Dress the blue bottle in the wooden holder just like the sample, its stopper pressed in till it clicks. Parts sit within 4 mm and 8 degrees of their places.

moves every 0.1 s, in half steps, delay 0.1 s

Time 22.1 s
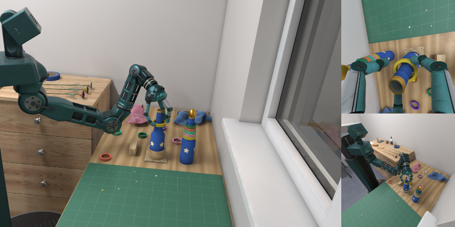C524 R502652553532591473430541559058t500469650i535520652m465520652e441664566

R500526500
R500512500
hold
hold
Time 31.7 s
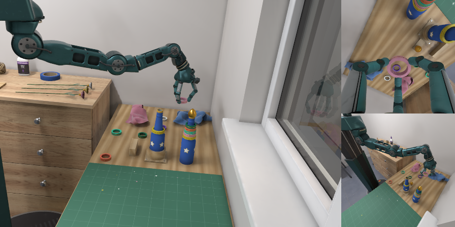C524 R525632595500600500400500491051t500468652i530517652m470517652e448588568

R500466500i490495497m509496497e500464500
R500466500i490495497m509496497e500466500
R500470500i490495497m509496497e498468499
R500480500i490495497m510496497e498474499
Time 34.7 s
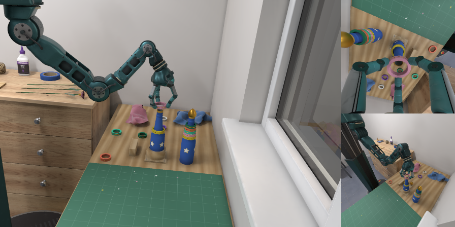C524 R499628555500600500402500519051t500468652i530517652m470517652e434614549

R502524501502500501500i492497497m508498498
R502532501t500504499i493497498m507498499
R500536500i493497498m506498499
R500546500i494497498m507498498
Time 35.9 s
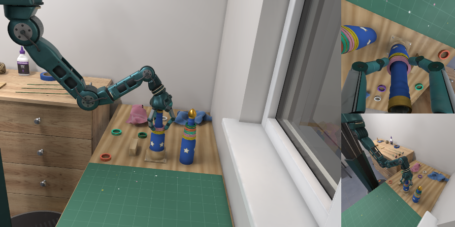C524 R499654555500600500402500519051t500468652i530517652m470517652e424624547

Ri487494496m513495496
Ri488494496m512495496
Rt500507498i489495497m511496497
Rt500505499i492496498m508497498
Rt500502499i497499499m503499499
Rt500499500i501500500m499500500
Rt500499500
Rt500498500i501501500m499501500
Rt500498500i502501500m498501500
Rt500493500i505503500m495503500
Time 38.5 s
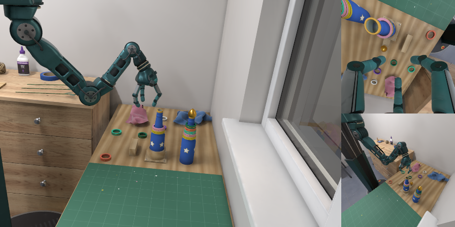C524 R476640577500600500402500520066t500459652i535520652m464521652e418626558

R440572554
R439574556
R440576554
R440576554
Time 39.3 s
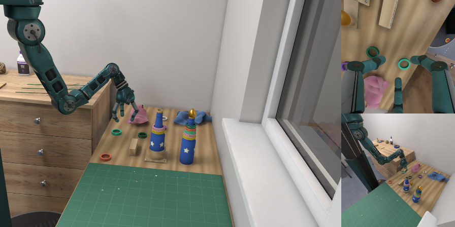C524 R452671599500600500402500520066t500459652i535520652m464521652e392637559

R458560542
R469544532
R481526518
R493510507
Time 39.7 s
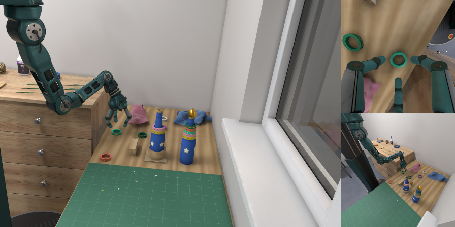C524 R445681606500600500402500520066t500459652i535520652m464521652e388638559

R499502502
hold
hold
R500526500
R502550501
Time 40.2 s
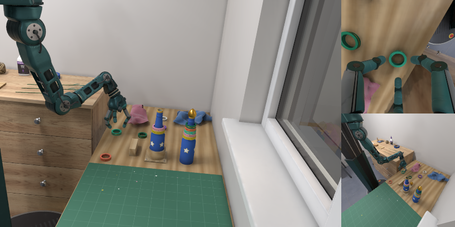C524 R445683607500600500402500521066t500459652i535520652m464521652e388638559

R500548500
R501530498501498498500
R500518500
R500508500
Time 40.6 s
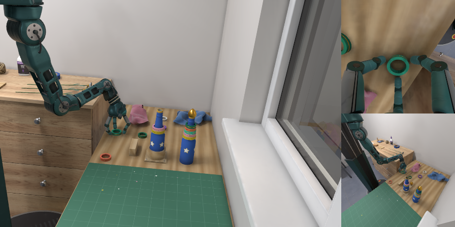C524 R445691607500600500402500520066t500459652i535520652m464521652e387639558

R500504500
hold
Ri500500501
hold
Rt500503500i499499501m502499501
Rt500505500i496498500m507496500
R500504500t500505500m504498500
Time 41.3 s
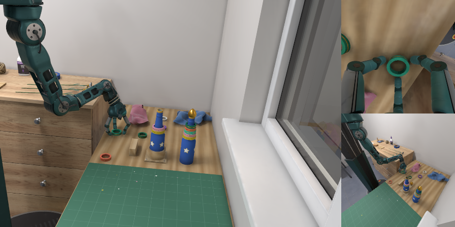C524 R445691607500600500402500520062t500461652i535520652m466520653e387639558

Rt500505500i496497500m505497500
Rt500505500i496498500m504498500
Ri496498500m504498500
Ri496498500m503498500
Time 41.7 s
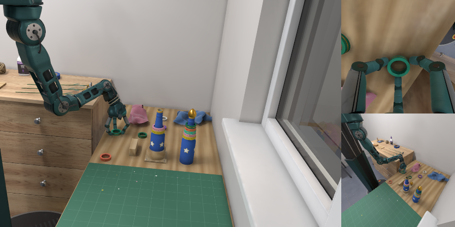C524 R445691607500600500402500520052t500468652i532519652m471517652e387639558

Ri496498500
R501500498i496498500
R502480497t500502499i497499499m503498499
R506452494t500506498i493496498m508495497
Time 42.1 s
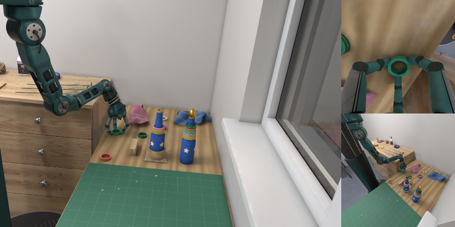C524 R445688606500600500402500520050t500468652i530517652m472516652e387639558

R517426485t500510497i489494496m513493495
R528414473i488493496
R537410465m512493496
R544414459
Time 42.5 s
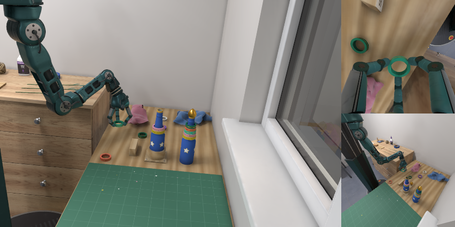C524 R450672601500600501402500520047t500470652i529517652m473516652e391638559

R550418454497502501500
R551420452
R552420450
R554424447
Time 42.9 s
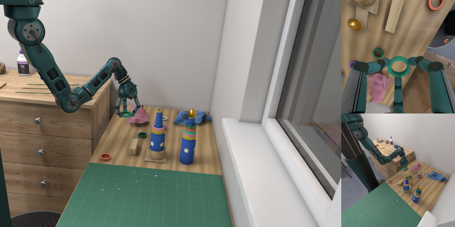C524 R461654591500600500402500520047t500470652i529517652m473516652e401634560

R557428446
R560430446
R562432442i489494497m511494497
R563436441
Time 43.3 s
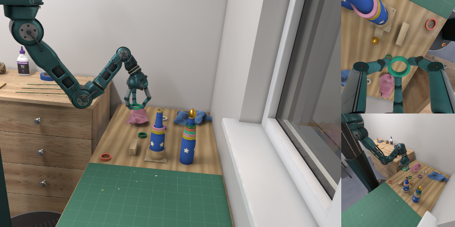C524 R474639579500600500402500520047t500470652i529517652m473516652e415627560

R564442439
R566448436t500507498i490494497m511495496
R570460433i491495497m510495496
R572476435t500506498m510495496
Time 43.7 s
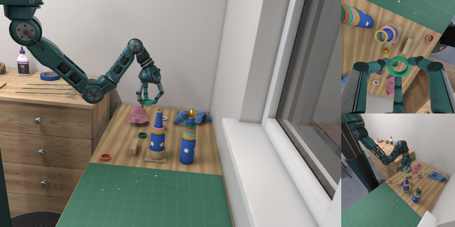C524 R491627563500600500402500520047t500470652i530517652m473516652e429618555

R560496446m510496497
R544508459m510496497
R524510478t500507498i490495497m510495497
R508504491
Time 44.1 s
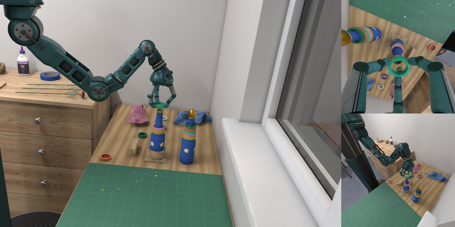C524 R499628555500600500402500520047t500470652i529517652m473516652e434614549

Rm511495497
Ri490495497m511495497
Ri490495497m511496497
Ri491495497m510496497
R502502501t500506498m510496497
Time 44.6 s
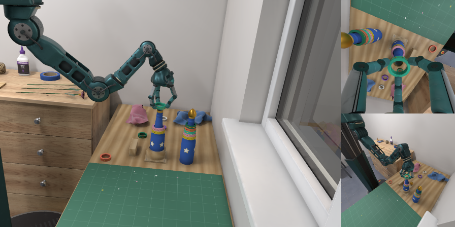C524 R499628555500600500402500520047t500470652i529517652m472516652e434614549

R503512502i491496497m510496497
R503522502502500501500m510496497
R502528501m510496497
R500530500i491495497m510496497
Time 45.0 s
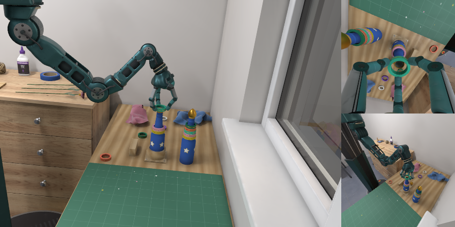C524 R500632556500600500402500520048t500470652i530517652m472516652e432616549

R500540500m511496496
R500550500i490495497m511496496
R500558500i490495497m511496497
R500560500t500507498i490495497m511496497
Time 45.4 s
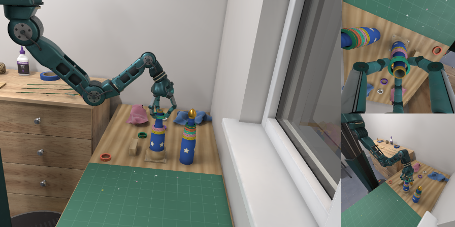C524 R500643556500600500402500520047t500470652i529517652m473516652e428620548

R498550499i490495497m511496497
R500536500i490495497m511496496
R500522500i490495497m511496496
R500510500i490495497m511496497
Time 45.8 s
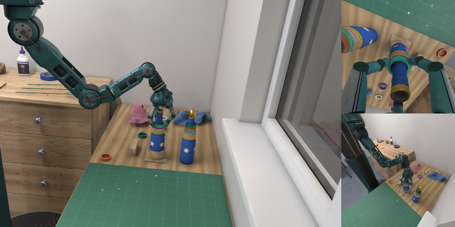C524 R500651555500600500402499520047t500470652i530517652m473516652e425623547

Ri490495497m511496497
Ri490495497m511496497
Ri490495497m511496497
Ri490495497m511496497
Rt500505499i492496498m509497498
Rt500502499i497499499m503499499
Rt500499500i501500500m499500500
Rt500499500i501501500m499501500
Rt500498500i502501500m499501500
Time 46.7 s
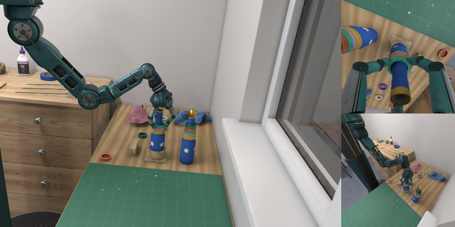C524 R500651555500600500402500520051t500468652i531518652m471517652e425623547

Rt500498500i502501500m498501500
Rt500494500i504503500m495503500
Rt500494500i503502500
Rt500495500i501501500
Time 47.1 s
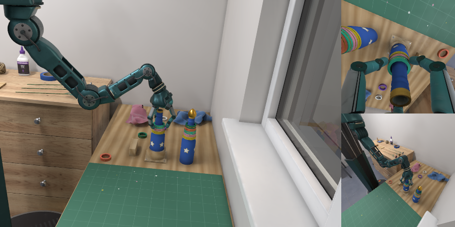C524 R500651555500600500402500520061t500462652i535520652m467519652e425623547

hold
R500496500
R500476500
R497456498
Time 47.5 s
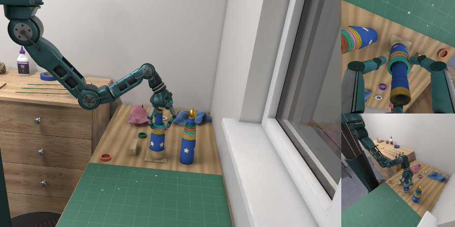C524 R500649555500600500402500520062t500461652i534520652m466520652e425623547

R483452486500504500500
R467464471500508500500
R449492454500510500500
R434520444499512502500
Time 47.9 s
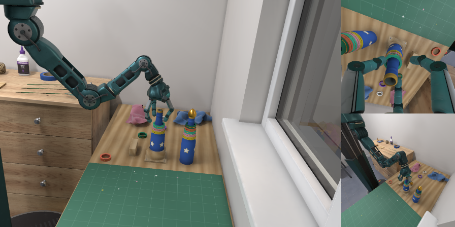C524 R491643548501600501404500526062t500460652i534520652m466520652e423625545

R425538443499514502500
R424544445500512500500
R424550452500508500500
R423556461499506502500
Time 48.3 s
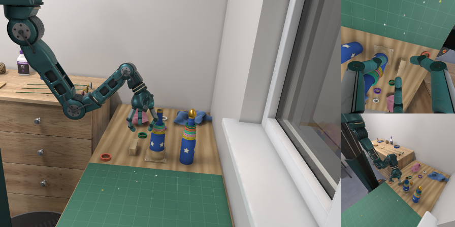C524 R474653537501600501406501534062t500460652i534520652m466520652e407635539

R420560472
R420564483
R423568500500494500500
R426570514500490500500
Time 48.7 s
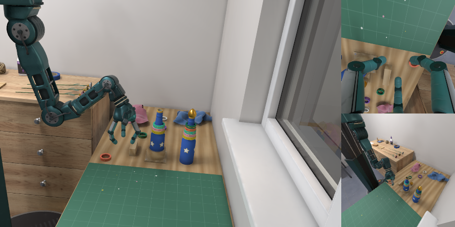C524 R457668534501600500405500532062t500460652i534520652m466520652e386642537

R428568529499486502500
R434562538499486502500
R447548537500486500500
R461534530500488500500
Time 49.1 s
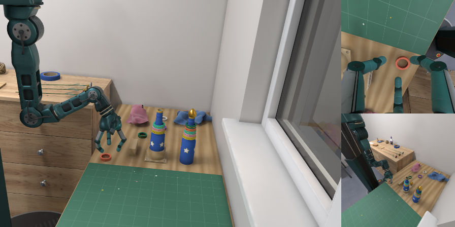C524 R445679541500600500403500523062t500460652i534520652m466520652e367643535

R479518517
R492508509502498501500
hold
hold
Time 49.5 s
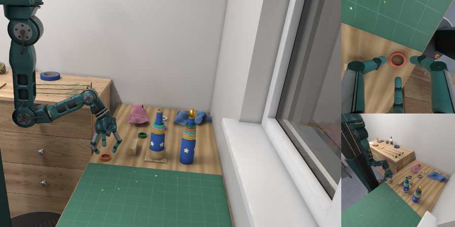C524 R442681544500600500402500520062t500460652i534520652m466520652e363643535

hold
R499526502
R501548503
R501546503
R502530501
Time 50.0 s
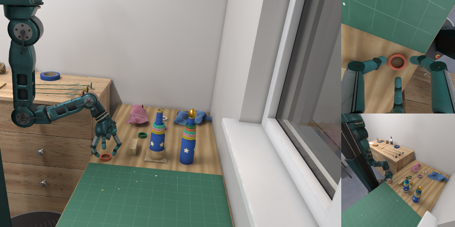C524 R442688544499600500402499520062t500460652i534520652m466520652e362643534

R500516500
R500508500
hold
hold
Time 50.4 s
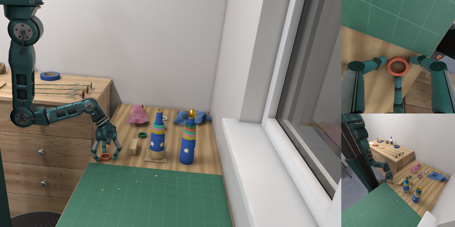C524 R442691544500600500402500520062t500460652i534520652m466520652e361643534

Rt500502500i498499500m502499500
R500502500t500508500i493496500m504498500
Rt500506500i496498500
Rt500504500i496498500m504498500
Rt500503500i496498500m504498500
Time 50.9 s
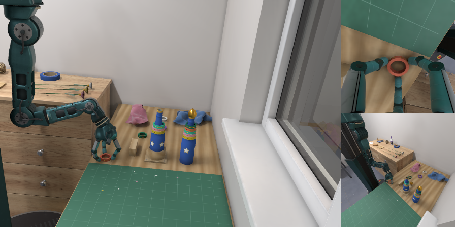C524 R442691544500600500402500520052t500467652i530517652m469518652e361643534

R500502500m504498500
Rm504498500
R500498500i499499500m501499500
R503478499t500504499i494497498m506497498
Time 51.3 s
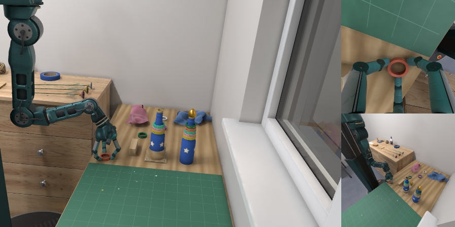C524 R442691544500600500402500520048t500469652i527516652m471517652e361643534

R506450502t500508497i489494496m510494496
R518424502499500497500t500509497i488493496m512493496
R531410504499502497500
R542406506
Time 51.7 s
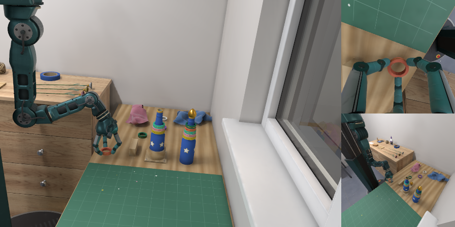C524 R445679544501600500402501521045t500470652i526515652m472516652e368643536

R551408507500502500500
R556410506501502498500
R559412508501502498500
R563414510500502500500
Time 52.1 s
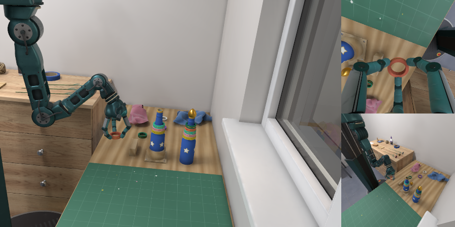C524 R456659546503600500403502522045t500470652i526515652m472516652e389641540

R566416510500502500500
R567418511499502497500
R572422511
R575426513
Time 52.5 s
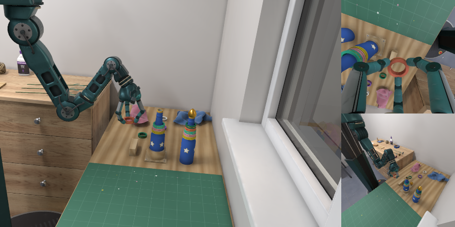C524 R473639548504600500403504524045t500470652i526515652m472516652e412632544

R580432517
R585446520499498502500
R588462522501496503500
R574488522501496503500
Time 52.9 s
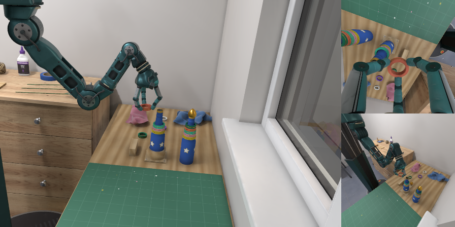C524 R489627552502600500403502523045t500470652i526515652m472516652e430618548

R554508519501496503500
R531512511
R511506505
R502502501
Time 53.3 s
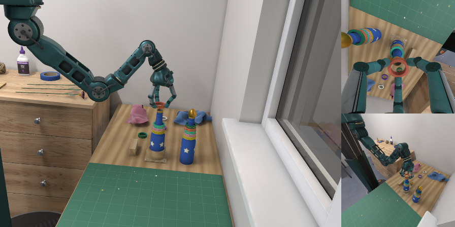C524 R499628555500600500402500520045t500470652i526515652m472516652e434614549

hold
hold
R503514499
R504528498
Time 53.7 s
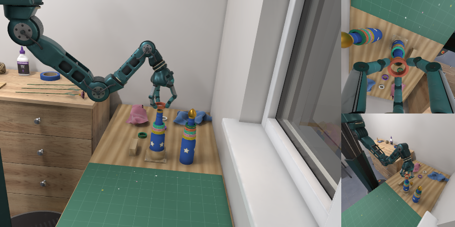C524 R499629555500600500402500520045t500470652i526515652m472516652e433615549

R501536498
R498538499
R500550500
R500560500
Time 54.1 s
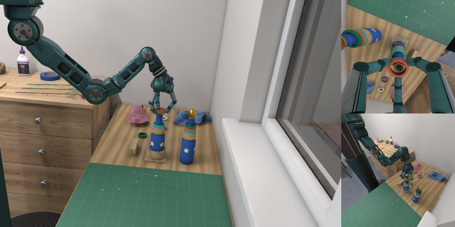C524 R499636555500600500402500521045t500470652i526515652m472516652e429619548

R500556500
R500546500
R500528500
R500512500
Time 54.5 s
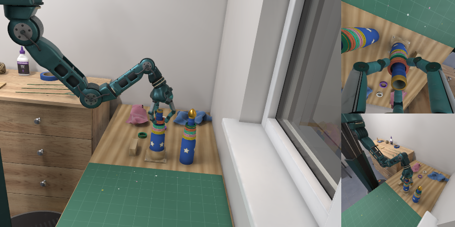C524 R499648555500600500402500521045t500470652i526515652m472516652e426623547

R500502500
hold
hold
Rt500504499i494496498m506497498
Rt500499500i499500500m501500500
